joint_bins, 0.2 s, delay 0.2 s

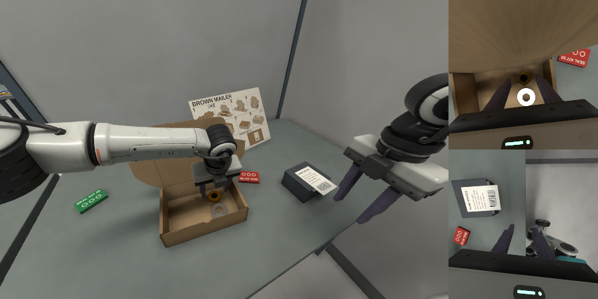R joints 130 96 -106 134 -75 109 -48, 268 -379 951, 0 0 -100, -100 0 0, 50. L joints 101 -5 -105 81 -94 75 -91, 486 -88 854, 29 1 -96, 4 -100 0, 68. Torso joints 292. Base. Camera 154 -25 1276, 77 -23 -59, -28 -96 0

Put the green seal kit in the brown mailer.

128 128 128 128 128 128 128 100 137 154 133 158 133 134 137 209 128 128 128 128
